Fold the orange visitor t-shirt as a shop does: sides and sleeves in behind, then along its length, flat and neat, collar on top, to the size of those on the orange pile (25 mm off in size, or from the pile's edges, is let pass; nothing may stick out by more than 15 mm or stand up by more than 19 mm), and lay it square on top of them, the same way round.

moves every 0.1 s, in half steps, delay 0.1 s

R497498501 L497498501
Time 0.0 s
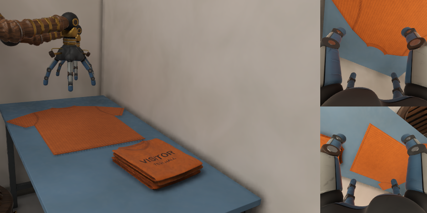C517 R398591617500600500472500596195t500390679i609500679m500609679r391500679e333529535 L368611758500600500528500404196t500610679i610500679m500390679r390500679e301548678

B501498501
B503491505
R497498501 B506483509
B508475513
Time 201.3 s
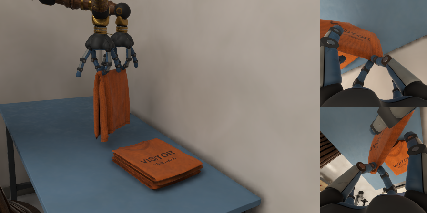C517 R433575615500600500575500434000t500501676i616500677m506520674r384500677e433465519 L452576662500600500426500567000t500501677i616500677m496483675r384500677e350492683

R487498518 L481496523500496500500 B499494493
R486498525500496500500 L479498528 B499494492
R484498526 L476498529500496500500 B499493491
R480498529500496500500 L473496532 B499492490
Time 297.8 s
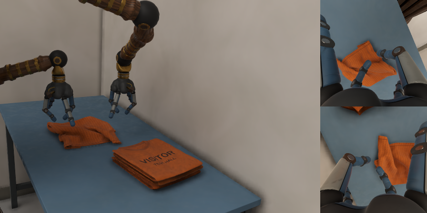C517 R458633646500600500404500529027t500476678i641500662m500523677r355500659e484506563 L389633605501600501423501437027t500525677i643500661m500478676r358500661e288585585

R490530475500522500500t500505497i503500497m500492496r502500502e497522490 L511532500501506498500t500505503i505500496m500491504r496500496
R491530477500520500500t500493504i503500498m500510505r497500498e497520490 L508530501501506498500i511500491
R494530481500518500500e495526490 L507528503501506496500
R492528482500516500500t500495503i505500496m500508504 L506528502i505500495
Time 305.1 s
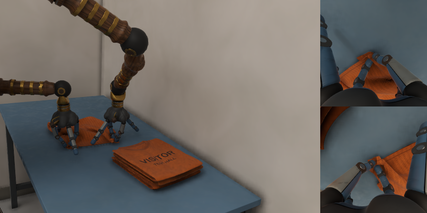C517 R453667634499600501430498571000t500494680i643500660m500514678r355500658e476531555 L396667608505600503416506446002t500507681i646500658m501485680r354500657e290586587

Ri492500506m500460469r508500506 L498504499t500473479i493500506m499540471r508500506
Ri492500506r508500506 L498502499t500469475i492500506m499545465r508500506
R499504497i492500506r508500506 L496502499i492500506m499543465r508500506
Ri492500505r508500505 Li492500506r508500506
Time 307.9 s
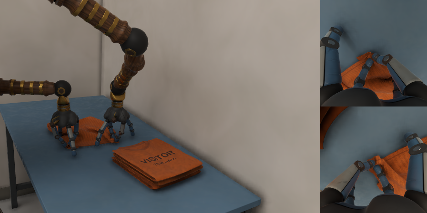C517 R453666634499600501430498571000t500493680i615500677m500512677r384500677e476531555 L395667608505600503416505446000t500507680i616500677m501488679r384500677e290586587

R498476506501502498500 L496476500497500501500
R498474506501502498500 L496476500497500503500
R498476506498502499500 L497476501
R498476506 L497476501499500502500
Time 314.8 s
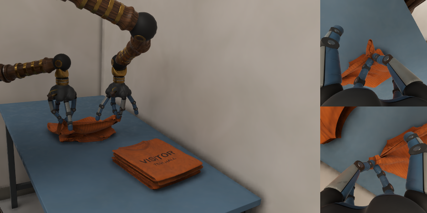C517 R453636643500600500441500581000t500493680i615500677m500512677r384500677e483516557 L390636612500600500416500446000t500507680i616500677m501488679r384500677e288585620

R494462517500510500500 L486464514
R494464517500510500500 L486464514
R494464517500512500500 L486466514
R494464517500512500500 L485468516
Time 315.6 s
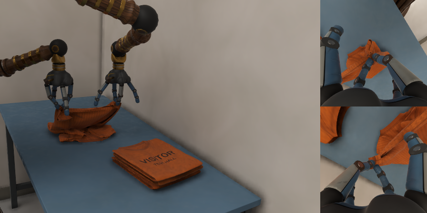C517 R451621652500600500457500590000t500493680i615500677m500512677r384500677e484510561 L384621619500600500416500446000t500507680i616500677m501488679r384500677e285584622

R490478515500512500500 L485478516e497484563
R491478514500510500500 L487478517e497480565
R489474517500512500500 L483474521e495478564
R488474519500512500500 L483476521e493480557
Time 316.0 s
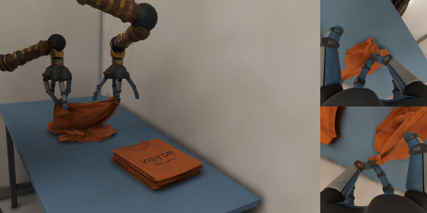C517 R449616656500600500465500594000t500493680i615500677m501512677r384500677e483508564 L381616624500600500416500446000t500507680i616500677m501488679r384500677e284581635

R494484511500508500500 L489486513e499488532
hold
R499498497 L499498497
hold
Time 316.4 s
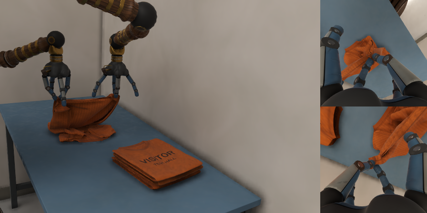C517 R448613658500600500470500595000t500493680i615500677m501512677r384500677e482507566 L379613626500600500416500446000t500507680i616500677m501488679r384500677e282578643

hold
hold
hold
hold
hold
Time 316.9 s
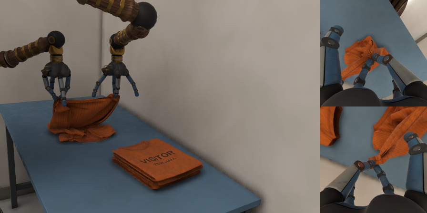C517 R448613658500600500470500595000t500493680i615500677m501512677r384500677e482507566 L379613626500600500416500446000t500507680i616500677m501488679r384500677e283578643

B502505502
B506513505
R497498503 B511523509
B515533513
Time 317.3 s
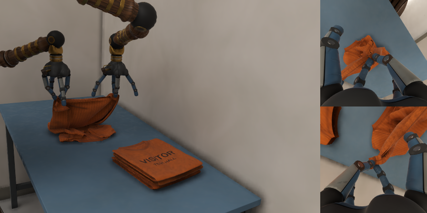C517 R446613660500600500469500595000t500493680i615500677m501512677r384500677e481507570 L378613628500600500416500445000t500507680i616500677m501488679r384500677e281578645

B519542517
B522549519
B524554521
B525557523
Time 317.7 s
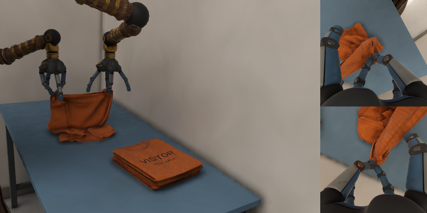C517 R432613686500600500464500593000t500493680i615500677m501512677r384500677e472507596 L366613650500600500419500441000t500507680i616500677m501488679r384500677e268577661

B526558523
B526558523
B525556523
B523552521
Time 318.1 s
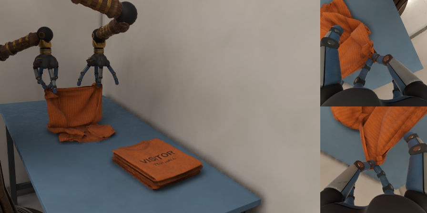C517 R411613718500600500458500591000t500493680i615500677m501512677r384500677e457507632 L347613678500600500423500436000t500507680i616500677m501488679r384500677e249578682

B521547519
B518540516
B514531513
B510522509
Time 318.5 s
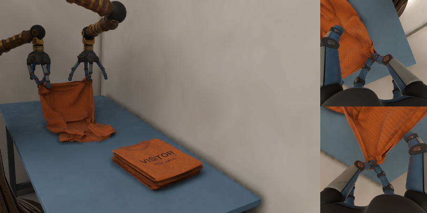C517 R390613745500600499452501588000t500493680i615500677m500512677r384500677e442507661 L329613701500600499427500431000t500507680i616500677m501488679r384500677e232578699

B506512505
hold
R504498495502500501500
hold
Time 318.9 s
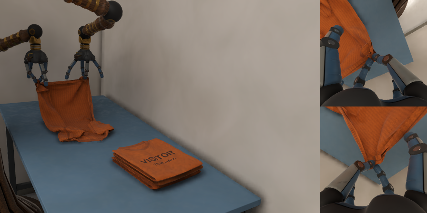C517 R385613752500600500451501587000t500493680i615500677m500512677r384500677e438507669 L324613707500600500429500430000t500507680i616500677m501488679r384500677e227578703

hold
hold
hold
hold
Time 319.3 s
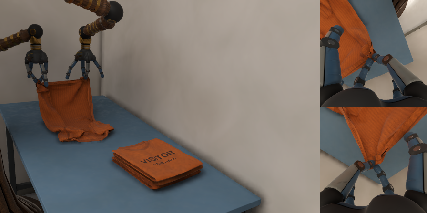C517 R385613752500600500451500587000t500493680i615500677m500512677r384500677e438507669 L325613706500600500429500430000t500507680i616500677m501488679r384500677e227578703

hold
hold
hold
hold
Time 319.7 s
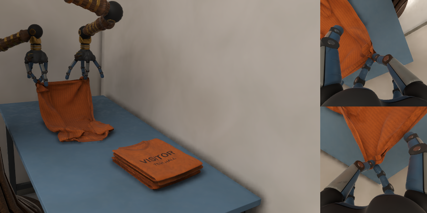C517 R385613752500600500451500587000t500493680i615500677m500512677r384500677e438507669 L325613707500600500429500430000t500507680i616500677m501488679r384500677e226578703

hold
R489512511500510500500 L487518517500502500500e489502485
R482526525500518500500 L477536532500506500500e475506469
R477530528500520500500 L473540537500506500500e475504471
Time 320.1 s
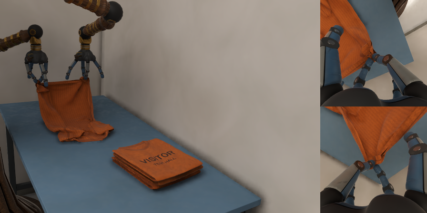C517 R385614753500600500454500589000t500493680i615500677m500512677r384500677e437508670 L324615708500600500428500431000t500507680i616500677m501488679r384500677e225578702

R479530526500522500500 L475538538500506500500
R482528525503522499500 L478540535500506500500
R483528523503522499500 L479540533503506499500
R483528521502524501500 L480538531503506499500
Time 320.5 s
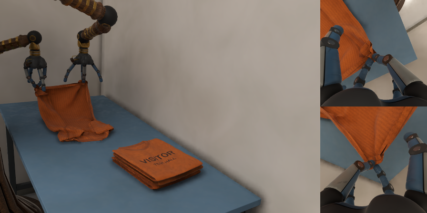C517 R380621760500600500469500595000t500493680i615500677m501512677r384500677e429514675 L319624717500600499425499434000t500507680i616500677m501488679r384500677e219577700

R481528521502524501500 L481538527500506500500
R484528520501524498500 L482538525500504500500e482490513
R484528520501524498500 L482538525500504500500
R484528520502524501500e467514520 L484538524501504498500
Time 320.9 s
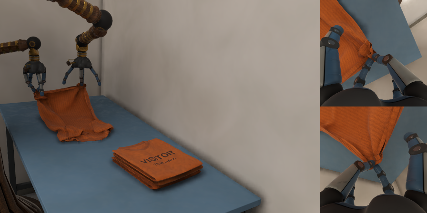C517 R376628765500600499488501599000t500493680i615500677m501511677r384500677e422519679 L314633724500600500422500437000t500507680i616500677m501488679r384500677e213574702

R485528518502526501500e466518517 L486540525503504499500
R485526516502526501500e464522516 L487540523502506501500e498502489
R486528514503526499500 L488538519500504500500e504512474
R486526514503526499500 L489536517501502498500e503508482
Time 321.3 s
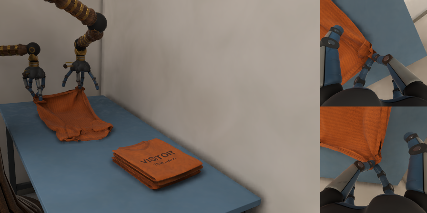C517 R373635770500600499508501600000t500493680i615500677m501511677r384500677e415523683 L311643730499600500419500441000t500507680i616500677m501488679r384500677e211573702

R484524513502526501500 L489534517503504499500
R489520513502524501500 L487530517502504501500
R489520511500522500500 L489526513500504500500
R490518509501522498500 L491522512
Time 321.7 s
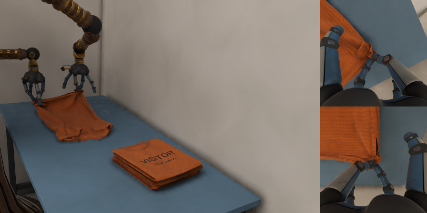C517 R370641773500600500527500596000t500493680i615500677m502511677r384500677e408527686 L308651734500600500418500443000t500507680i616500677m501488679r384500677e210574700

R488516508503522499500 L491520512
R491514507502522501500 L494518511500502500500
R491514507502520501500 L493518508
R492514505503520499500 L493516508502502501500
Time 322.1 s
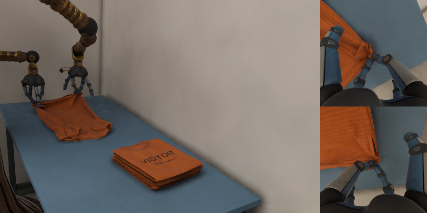C517 R367645776500600499544501590000t500493680i615500677m502511677r384500677e401530688 L307656737500600499417499444000t500507680i616500677m501488679r384500677e210574700

R492512505501520498500 L493514508503502499500
R493510506500520500500e472502511 L496512505501502498500
R492508503502518501500e479500509 L497510503500502500500
L499504502
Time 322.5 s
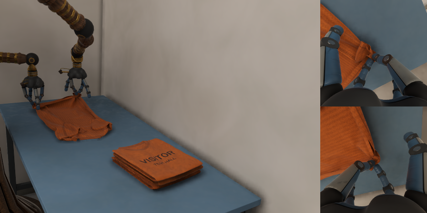C517 R365649778500600499557500582000t500493680i615500677m502511677r384500677e396532689 L305660739500600500416500445000t500507680i616500677m501488679r384500677e209573700

hold
hold
hold
hold
